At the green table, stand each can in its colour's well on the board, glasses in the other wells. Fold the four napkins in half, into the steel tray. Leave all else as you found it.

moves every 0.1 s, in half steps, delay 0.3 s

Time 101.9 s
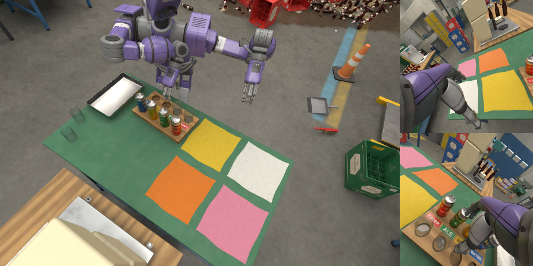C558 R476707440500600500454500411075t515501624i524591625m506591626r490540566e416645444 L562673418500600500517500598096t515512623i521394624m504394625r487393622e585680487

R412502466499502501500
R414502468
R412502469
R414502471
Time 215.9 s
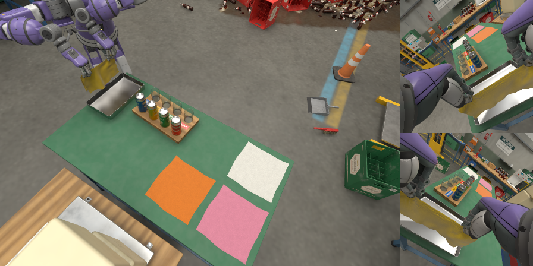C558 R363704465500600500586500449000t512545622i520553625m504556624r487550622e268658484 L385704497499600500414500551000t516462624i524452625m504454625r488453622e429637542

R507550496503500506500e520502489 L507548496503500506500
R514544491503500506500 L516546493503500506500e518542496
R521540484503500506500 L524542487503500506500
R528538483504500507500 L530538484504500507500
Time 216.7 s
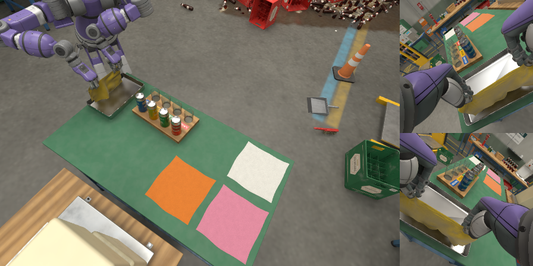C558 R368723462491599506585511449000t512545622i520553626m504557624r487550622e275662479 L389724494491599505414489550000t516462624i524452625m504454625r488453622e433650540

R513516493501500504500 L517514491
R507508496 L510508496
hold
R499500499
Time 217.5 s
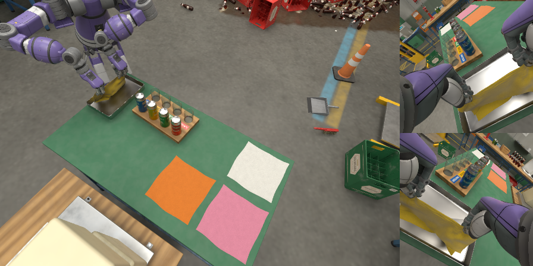C558 R373729459486599509585516449000t512545622i520553626m504557624r487550622e285663475 L394730490486599508415484550000t516462624i524452625m504454625r488453622e438656542

R504504496 L504504499501500501500
R508510494501500501500 L508510494503500503500
R513514493501498504500 L513514493501500504500
R516516490503498506500e530496493 L517518491503500506500
R518520487504500507500 L520522489503500506500
R523522486503500506500 L521524487504500507500
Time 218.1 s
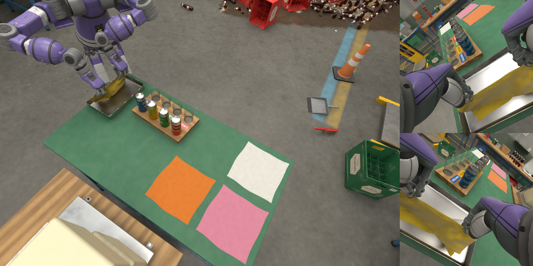C558 R374730458486599509585517449000t512545622i520553626m504557624r487550622e286664475 L395731490485599509415483550000t516462624i524452625m504454625r488453622e438656542

R523526486504500507500 L524528487504500507500
R523526486504500507500 L524526487504500507500
R523524486503500506500 L524526487504500507500
R523524486503500506500 L523526486504502507500
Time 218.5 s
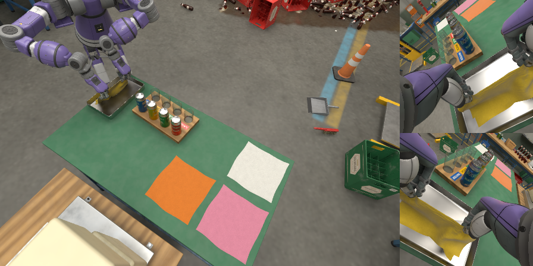C558 R377735456481598512584522450000t512545622i520553626m504557624r487550622e294664473 L399735488481598511416478549000t516462624i524452625m504454625r488453622e440659543

R523524486504500507500 L524526487503500506500
R523526486504500507500 L524526487503500506500
R523526486503500506500 L525526486503500506500
R523522486501500504500 L523524486503500506500
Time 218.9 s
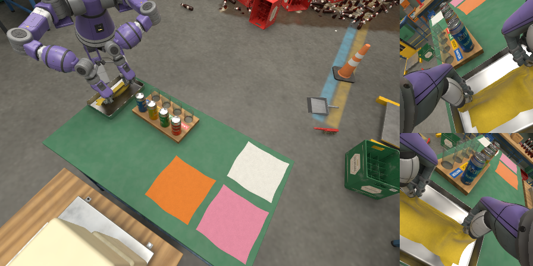C558 R382740453476596515583528451000t512545622i520553626m504557624r487550622e303666472 L403741485476596515417472549000t516462624i524452625m504454625r488453622e442664544

R524522484 L525522486
R524522484 L525522486e499508499
R521518487 L521520487
R517522489t505516493i500486494r500499500 L517516489
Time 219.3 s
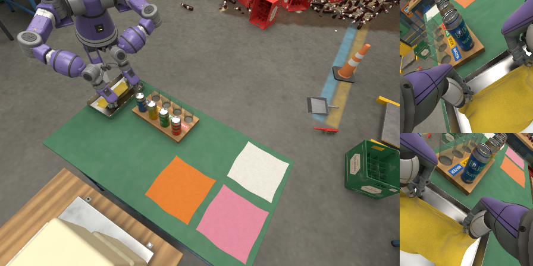C558 R387745450472594518581533452000t512545622i520553626m504557624r487550622e311670471 L408746482472594517418467548000t516462624i524452625m504454625r488453622e443668545

R514524489 L517520489
R508524491 L514518491
R504516496
Ri499487495m500497498
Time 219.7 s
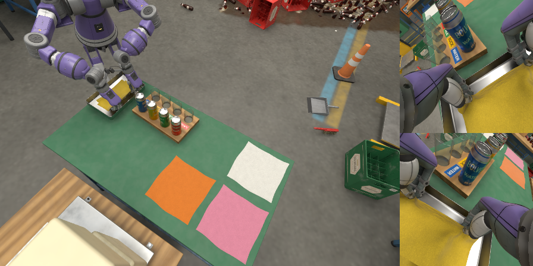C558 R392747448473595517582531451000t512544622i520553625m504555624r487550622e317672472 L412749479472595516418468548000t516462624i524452625m504455625r488453622e442670544

hold
hold
Rt505517493i499487494
hold
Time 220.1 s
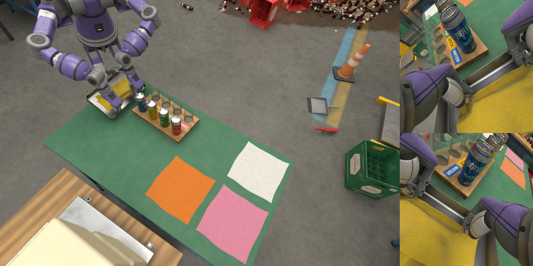C558 R393749447474595516582531451000t512543622i521552625m504554624r487549622e318673472 L414750478472595516418468548000t516462624i524452625m504455625r488453622e442670544

R499514499 L503512500
R497512500i499487495 L501510501
R496510501 L500508503
R496510501
R496508501t504518493 L499506501
R496508501
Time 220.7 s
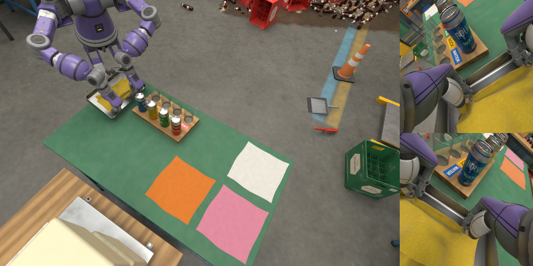C558 R393749447474595516582531452000t513543623i522551625m504554624r487549622e318673472 L413750478472595516418468548000t516462624i524452625m504455625r488453622e442670544

R496506501r500499500 L499504501
R496506501m500497498 L499502501
R496506501 L499502501
R496504501 L499500501
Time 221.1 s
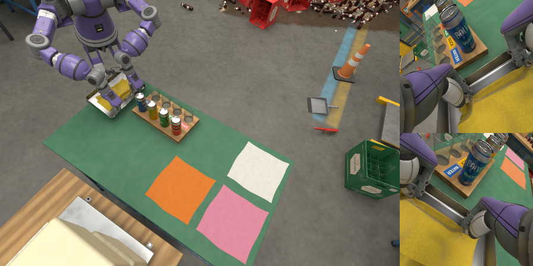C558 R392748447473595516582531452000t514543623i523551626m504554624r487549622e317673472 L413749479472595516418468548000t516462624i524452625m504455625r488453622e442670544

R496504501
R496502501 L500500500
R497502500 L500500500
R497502500 L500498500
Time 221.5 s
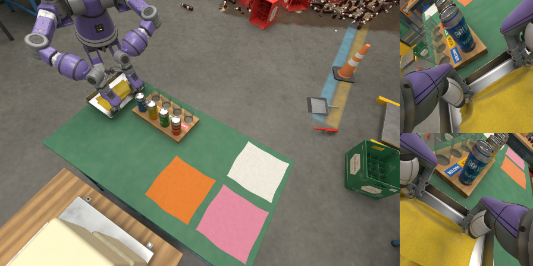C558 R391748448473595517582532452000t514543623i523551626m504553624r487548622e316672472 L412749479472595517418467548000t516462624i524452625m504455625r488453622e442670544

R497500500 L500498500
R496498501 L499498501
L497498503
R497498503i496486494 L497496503
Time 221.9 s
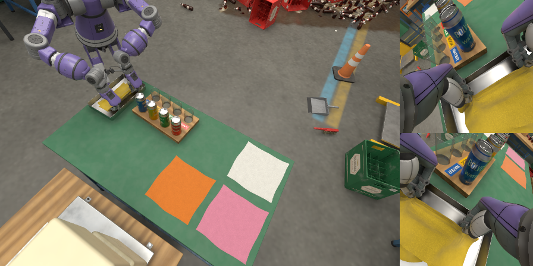C558 R391748448472595517581532452000t514543623i523551626m504554624r487548622e316672472 L412749480472594517418467548000t516462624i524452625m504455625r488453622e443670545

R497498503 L496496501
R496496501 L496498501
R494498500 L497498503
R496498501 L497498503
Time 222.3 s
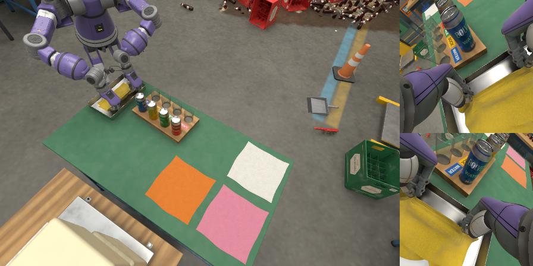C558 R390747448472594518581533452000t514544623i522552626m504554624r487548622e315672472 L411748480472594517418467548000t516462624i524452625m504454625r488453622e443669545

R496498501 L497498503
R496498501 L497498503
R496498501 L497498503
R496498501 L497498503
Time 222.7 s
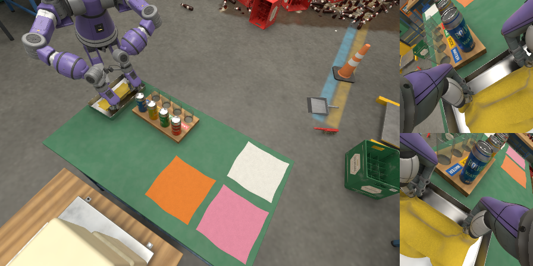C558 R389747449472594518581533452000t512544623i519552626m504554624r487548622e314671472 L410747480472594517419467548000t516462624i524452625m504454625r488453622e443669545

R496498501 L497498503
R496498501 L497498503
hold
hold
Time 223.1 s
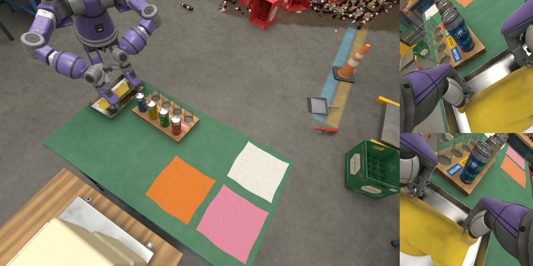C558 R389746449472594518581533452000t512544623i519552626m504554624r487548622e313671472 L410747481472594517419467548000t516462624i524452625m504454625r488453622e443668545

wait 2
R501500499499500496500 L501500501497500497500
R501500499496500493500 L501502501496500493500
R500502500494500492500 L501502499494500492500
R500504497494500489500 L501502499494500489500
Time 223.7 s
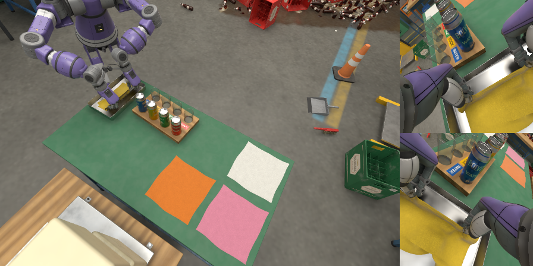C558 R388746450472594518581533452000t512544623i519552626m504554624r487548622e313670471 L409746481472594517419467548000t516462624i524452625m504454625r488453622e443668545

R500504497491500486500e479498499 L503502500491500486500
R501504499490500484500 L503502500491500486500e493490493
R501502499490500484500 L503502500491500486500
R500502497491500486500 L501502499491500486500
